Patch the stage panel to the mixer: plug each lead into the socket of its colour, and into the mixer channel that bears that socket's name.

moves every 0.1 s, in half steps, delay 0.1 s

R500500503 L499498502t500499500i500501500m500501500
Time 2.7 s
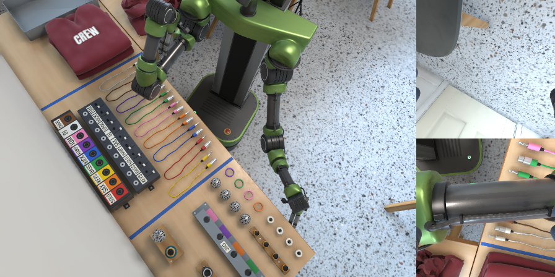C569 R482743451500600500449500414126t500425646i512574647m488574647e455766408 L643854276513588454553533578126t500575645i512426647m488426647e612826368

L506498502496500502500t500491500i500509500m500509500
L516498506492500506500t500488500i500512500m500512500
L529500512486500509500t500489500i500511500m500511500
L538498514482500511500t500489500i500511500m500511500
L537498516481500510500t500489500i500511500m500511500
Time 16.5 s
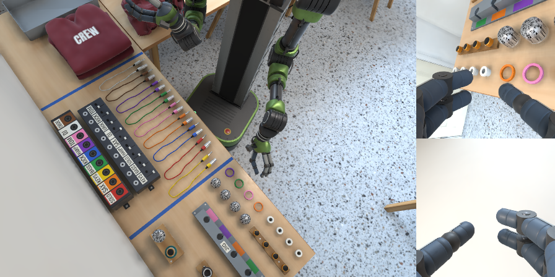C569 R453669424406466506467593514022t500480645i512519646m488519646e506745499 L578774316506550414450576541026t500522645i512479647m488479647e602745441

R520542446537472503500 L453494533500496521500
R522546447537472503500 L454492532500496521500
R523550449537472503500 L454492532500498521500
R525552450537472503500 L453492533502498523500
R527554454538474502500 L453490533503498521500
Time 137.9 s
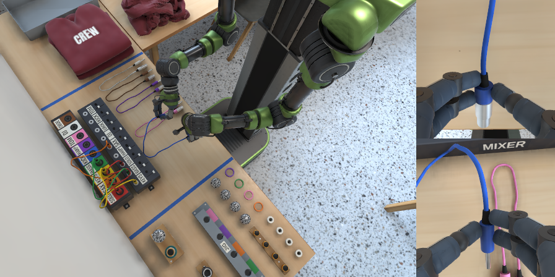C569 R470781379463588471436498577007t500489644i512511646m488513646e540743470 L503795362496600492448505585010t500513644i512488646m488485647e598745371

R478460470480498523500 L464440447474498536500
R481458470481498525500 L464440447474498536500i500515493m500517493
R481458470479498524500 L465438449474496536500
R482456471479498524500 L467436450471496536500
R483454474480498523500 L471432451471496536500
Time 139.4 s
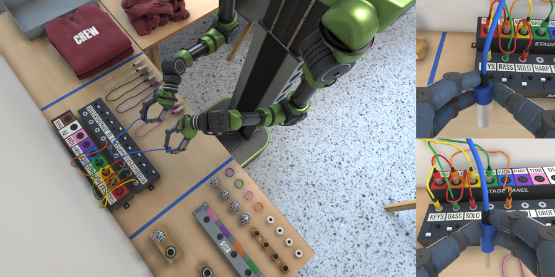C569 R459757364433550445435496576007t500489644i512511646m488513646e540743472 L483757334439561450439504579010t500513644i512488646m488484647e607745374

hold
hold
hold
hold
hold
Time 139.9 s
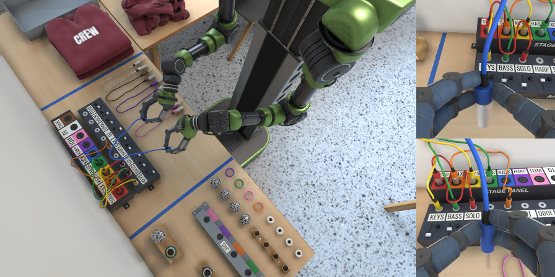C569 R459757364433550445435496576007t500489644i512511646m488513646e540743472 L483757334439561450439504579010t500513644i512488646m488484647e607745374

B500497500
B500487500
B500473500
B500460499
B500450499
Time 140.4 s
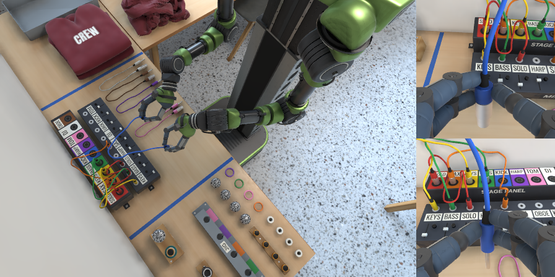C569 R457757367433550446435495576007t500489644i512511646m488513646e537743477 L481757337438561450439503579010t500513644i512488646m488484647e604745378

B501443499
B501441500
B500443499
B500449499
B500457499
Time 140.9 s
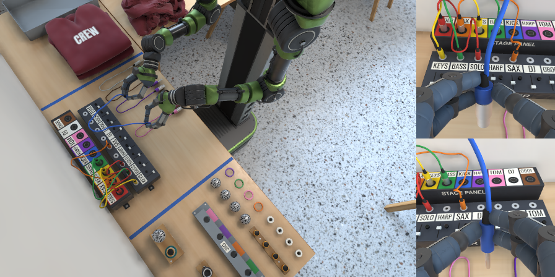C569 R436757392433551445435496576007t500489644i512511646m488513646e518743500 L460757362439561450439504579010t500513644i512488646m488484647e585745401

B500468500
B500481500
hold
hold
hold
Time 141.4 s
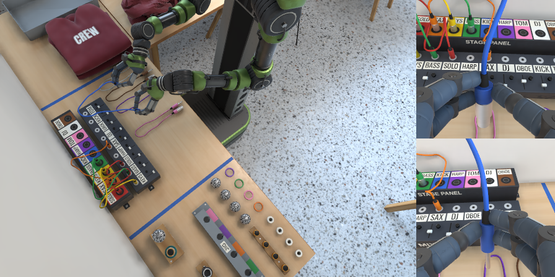C569 R426757404433550445435496576007t500489644i512511646m488513646e508743511 L450757374439561450439504579010t500513644i512488646m488484647e575745413

hold
hold
hold
hold
hold
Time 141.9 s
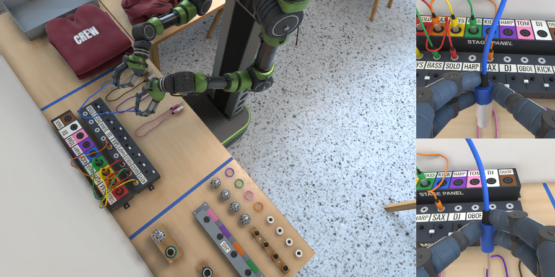C569 R427757403433550446435496576007t500489644i512511646m488513646e509743511 L451757373439561450439504579010t500513644i512488646m488484647e575745412

hold
R490498494496500505500 L488488490497500503500
R473500485493500508500 L469478481493500508500
R454500476488500514500 L447464467490500512500
R440500469486500517500t500516493i500484493m500482492 L429456457487500515500
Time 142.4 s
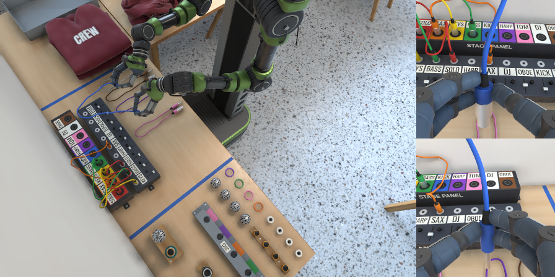C569 R425757402432548445435495576007t500489644i512511646m488513646e508743510 L449755372437559449439504579010t500513644i512488646m488484647e573745412

R430502465482500521500 L417450449486500517500
R421500460480500523500 L412452445484500518500
R419500459478500526500 L409456443482500521500
R419498459478500526500 L407462443480500523500
R422506462478500526500 L404474440480500523500
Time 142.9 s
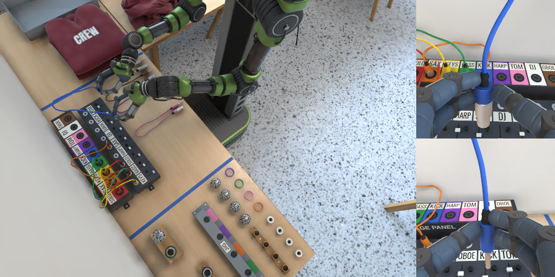C569 R409757394426530440436495576007t500488645i512511646m488513646e501745501 L430746361431545444439505579010t500513644i512488646m488484647e557745406

R425514464479500524500 L402492442480500523500
R434532469480500523500 L407516443480500523500
R444546476484500518500 L413540448482500521500
R460558482488500514500 L427560456484500518500
R475562486 L445576463488498514500
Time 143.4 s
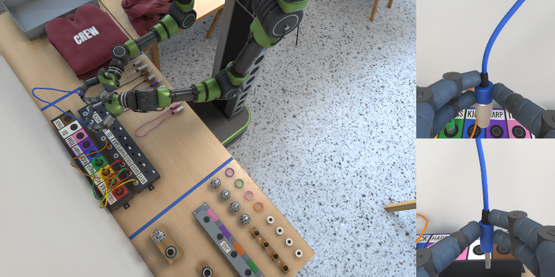C569 R393762387423507437436495577007t500488645i512511646m488513646e490745491 L408745349425524439438505578010t500513644i512488646m488484647e541742400

R487566491 L464586474492498509500
R492568493500500503500 L479590482
R495568493 L486588488
R501564490 L494586489
R509552484 L503576484
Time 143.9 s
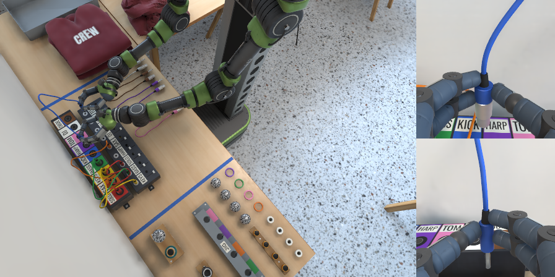C569 R389777385423502437437494577007t500488645i512511646m488513646e483744485 L399763343424516437437505578010t500513644i512488646m488484647e532739396

R517538478501500498500 L514564478
R522524474 L521544473
R525516477 L526528473
R519508485 L521512481
hold
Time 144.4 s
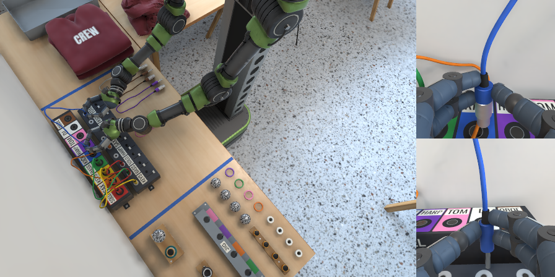C569 R391785380423503437437494577007t500488645i512511646m488513646e480743481 L401776338424516437437505578010t500513644i512488646m488484647e529737393

hold
hold
hold
hold
hold
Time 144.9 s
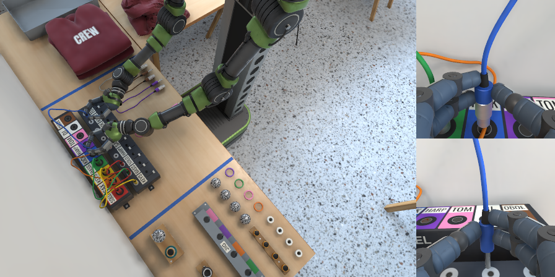C569 R392786379423503437436494577007t500488645i512511646m488513646e480743481 L402777337424516437437505578010t500513644i512488646m488484647e530737393

R502496501
hold
hold
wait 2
L505490488
L508484475497500500500
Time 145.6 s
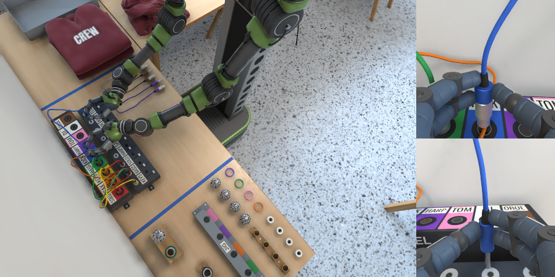C569 R392786379423503436436494577007t500488645i512511646m488513646e480743481 L402777337424516437437505578010t500513644i512488646m488484647e530737393

L510480467496502499500
L511484469
L505496488
L498508509
L496516517
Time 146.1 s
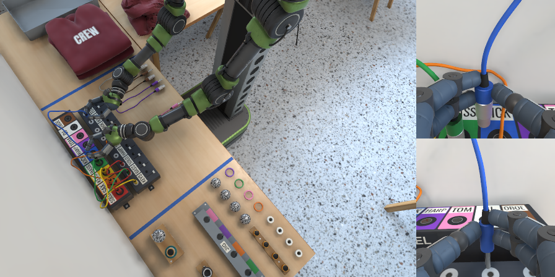C569 R392786379423503436436494577007t500488645i512511646m488513646e480743481 L403775332423515438438507578010t500513644i512488646m488485647e530737391

L497522519
L498520514
R500500500 L499518510
R499506502 L499510510
R497512503 L497504513
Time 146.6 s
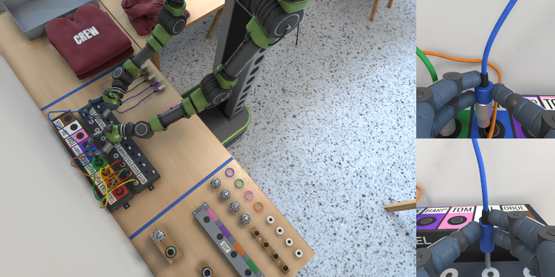C569 R392786379423503436436494577007t500488645i512511646m488513646e480743481 L402779335423515438438507578010t500513644i512488646m488485647e528736391

R499518504 L498500514
R499518504 L498502514
R500518503 L499506510
R500514500 L500508506
L502506501
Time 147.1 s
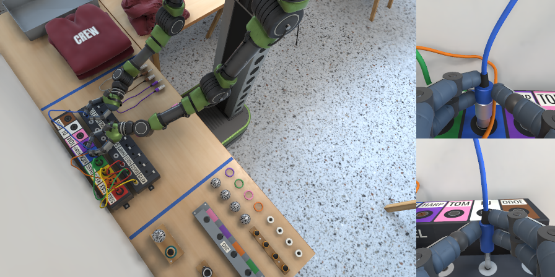C569 R392789379423503437436494577007t500488645i512511646m488513646e478743479 L402780337423515438438507578010t500513644i512488646m488485647e528736392

hold
R502500501
hold
hold
hold
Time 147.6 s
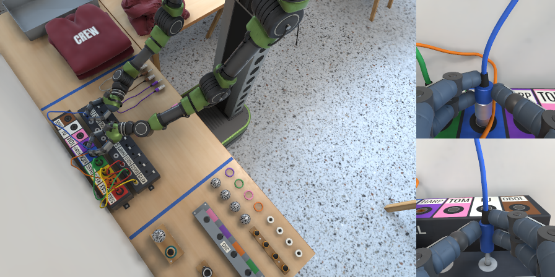C569 R392791379423503436436494577007t500488645i512511646m488513646e477742478 L402781337423515438438507578010t500513644i512488646m488484647e527736392

hold
hold
R502508501 L502506501
R502516501 L502514501
R502522501 L502518501
R502526501 L502518501
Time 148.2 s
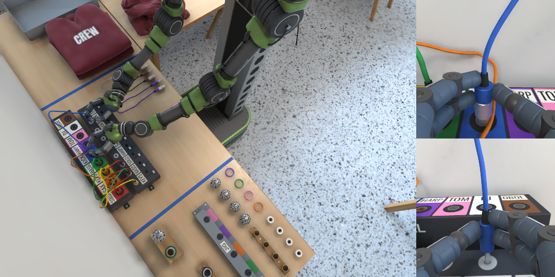C569 R392792379423503436436494577007t500488645i512511646m488513646e477742478 L402782337423515438438507578010t500513644i512488646m488484647e526736391

L502516501
R502514501
L503512500
hold
L503512500501500498500
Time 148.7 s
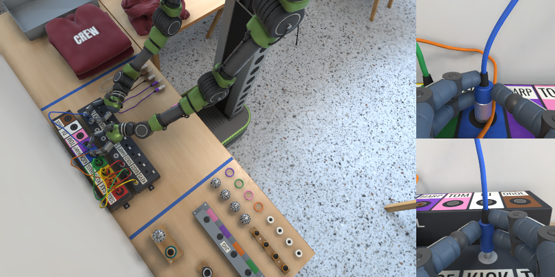C569 R392794379423502436436494577007t500488645i512511646m488513646e474741476 L402783338423514437438507578010t500513644i512488646m488484647e525735391

hold
hold
R502520504 L502514501
R502528504 L502518501
R502536504501502496500 L502520501
R502540504502502494500t500520490i500486494m500485494 L501520498
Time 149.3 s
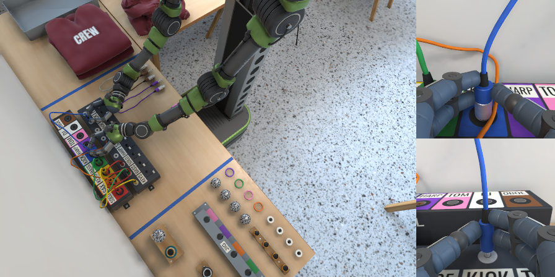C569 R391794379423501436436494577007t500488645i512511646m488513646e474741475 L402784338423514438438507578010t500513644i512488646m488484647e524734390

R502530501 L501518498504500495500
L500518497505500494500
R502522504504500495500
hold
hold
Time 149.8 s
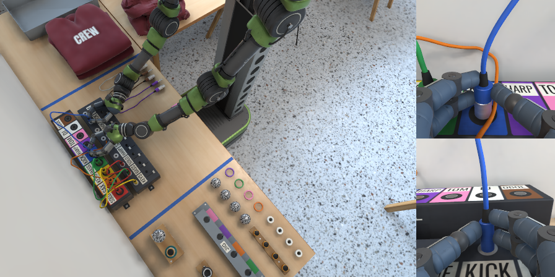C569 R392797379423502437437495577007t500489645i512511646m488513646e471740473 L402784338423515438438507578010t500513644i512487646m488484647e524734390

hold
R502512504 L501510498501498498500
R502502504t500515493i500489495m500488495 L501502498500498500500t500486494i500512495m500514495
R502500504t500505498i500496499m500496499 L501500498499500502500t500495498i500504498m500505498
R502498504t500499500i500501500m500501500 L501498498t500501500i500499500m500499500
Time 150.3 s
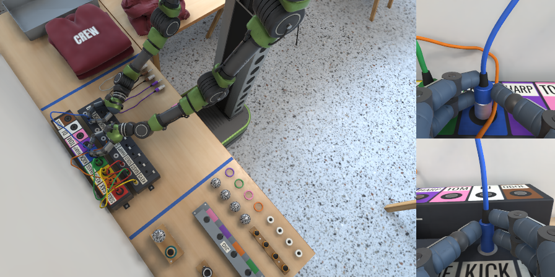C569 R392796379423504437437495577007t500488645i512511646m488513646e473741474 L402784338424515437438508578010t500513644i512487646m488484647e524735391

Rt500498500i500502500m500502500 Lt500502500i500498500m500498500
Rt500497500i500504500m500503500 Lt500503500i500497500m500497500
Rt500497500i500504500m500504500 Lt500504500i500496500m500496500
Rt500495500i500505500 Lt500506501i500494501
Lt500506501i500494500
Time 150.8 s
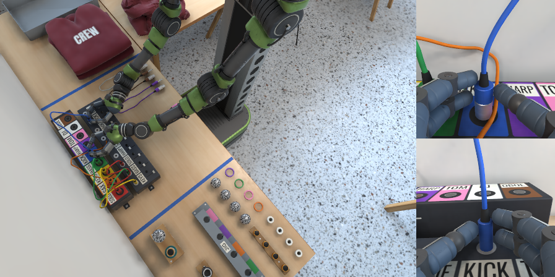C569 R391797379423505437437495577016t500484645i512516646m488517647e474741476 L401785337423515438438508578019t500517644i512483646m488480647e525735391

Lt500504501i500497500m500500499
Rm500501500 L503496503
hold
R503498500
hold
Ri500501500
hold
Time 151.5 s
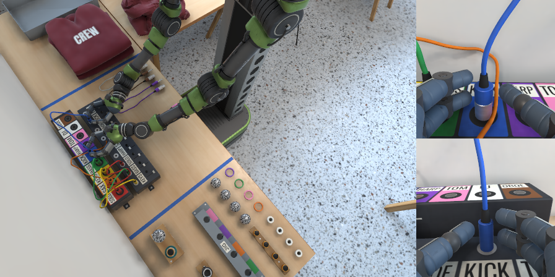C569 R392796379423505437437495577022t500480645i512518646m488519647e475741476 L401784337423514438438508578026t500522645i512479646m488479646e525735391

hold
R515496513 L518492516
R529492525 L535486530
R544488538 L554474547
R551480545 L566462558
R559472551 L574452570503500497500
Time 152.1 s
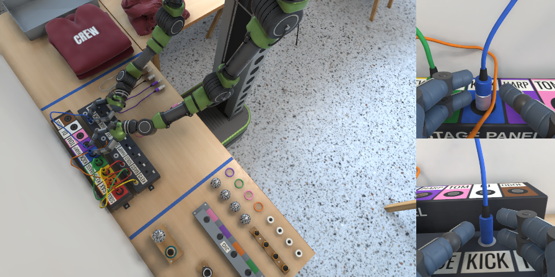C569 R395796382423505437437495577022t500480645i512519646m488519647e480743481 L406782341423515438438508578026t500522645i512479646m488479646e533739395

R562464557500500500500t500498500i500502500m500502500 L576450577507500495500m500499500
R558458561504500495500 L562468581515498486500t500495498i500504499m500503499
R549454566509500489500 L544492581522498477500t500498500i500502500m500502500
R530454563514502483500 L527512576528498471500t500494498i500504499m500504499
R511460557520502477500 L519526572530496468500t500501501i500500501m500500501
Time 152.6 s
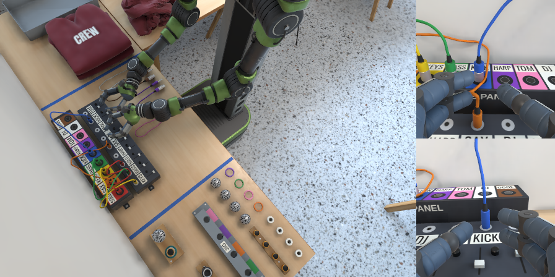C569 R408788394423509437436495577025t500478645i512521646m488521647e497745497 L421775357425525439439507579021t500519644i512481646m488481646e554745405

R498466551521504473500 L518534571532496467500t500496499i500504499m500503499
R492472549522504472500 L521534574531496464500t500502502i500499501m500499501
R494476550525504471500 L524532576531496464500t500502501
R495480551525504471500 L527532582533496465500
R497484556525504471500 L529534586532498467500i500499500
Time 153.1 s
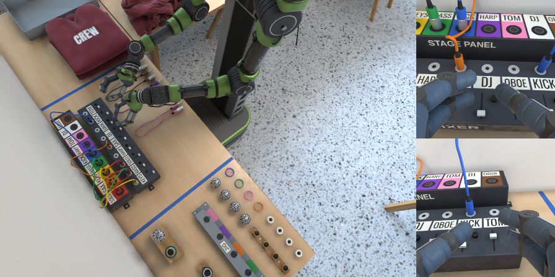C569 R409781406426533441437496577026t500478645i512521646m488521647e506744504 L426782374437556447438506579020t500519645i512482646m488481646e556745407

R500488555525504471500 L533534590532498467500
R503490558525504471500 L536534592533498465500
R505494558523506470500 L538534594533498465500
R509496560523506470500 L540532598533498465500
R510496562525504471500 L541532599532498467500
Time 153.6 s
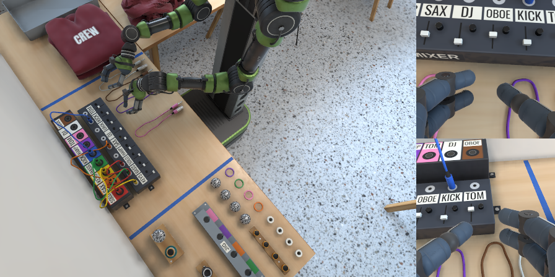C569 R410779418435558451438496578026t500478645i512521646m488521647e509744503 L434791393456581462438504578022t500520645i512481647m488481647e555745408

R513496564525504471500 L544530602532498467500
R515496566525504471500 L546528603532498467500
R519496567525504471500 L547524604533498465500
R519494567524504473500 L546520606533498465500
R520494562522502474500 L546516603532498467500
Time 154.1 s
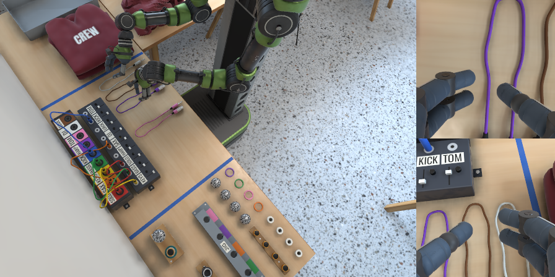C569 R413779432449579465440496580026t500478645i512521646m488521647e509744501 L444798416481596482438502578022t500520645i512481647m488481647e553745409

R518494558521502476500 L545512597529498470500
R517494547517502480500 L538506581525498474500
R515494537513502485500 L530502563520500480500
R512496523508502491500 L518500537513500488500
L510500519
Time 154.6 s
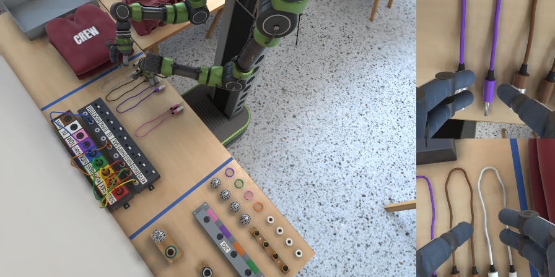C569 R418778445463590477440496580026t500478645i512521646m488521647e507745499 L454800435503600501437501578022t500520645i512481647m488481647e549744411

hold
hold
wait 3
R501500498 L503500497
R500500497
hold
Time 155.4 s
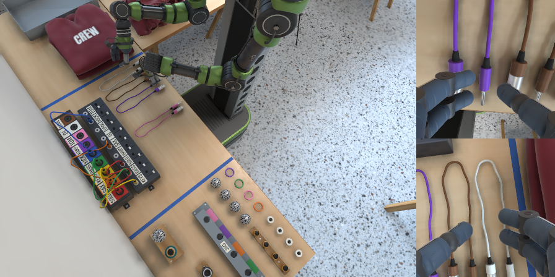C569 R418778446465591479441496580026t500478645i512521646m488521647e507745499 L455801438506600504437501578022t500520645i512481647m488481647e549744411

hold
hold
L502514501
L503530503500498500500
L503544503
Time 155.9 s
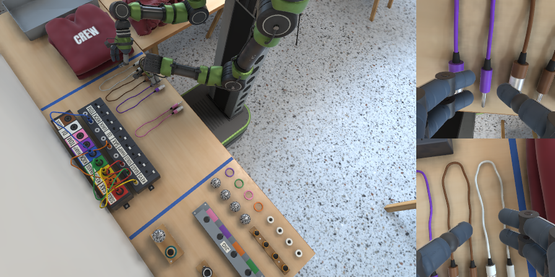C569 R418778446465591479441496580026t500478645i512521646m488521647e507745499 L455802438506600504437501578022t500520645i512481647m488481647e549744411

L503548503
L502540501
L502530501t500496500i500504500m500504500
L502518501t500495500i500505500m500505500
L503512500t500495500i500505500m500505500
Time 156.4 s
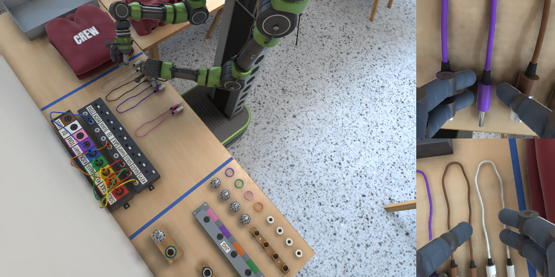C569 R418778445465591479441496580026t500478645i512521646m488521647e507745499 L455811438506600504436501577018t500518645i512483647m488482647e548744411

Lt500495500i500505500m500505500
Lt500495500m500505500
Lt500499500i500505500m500501500
Lt500501500i500505500
Lt500495498i500503499m500506498
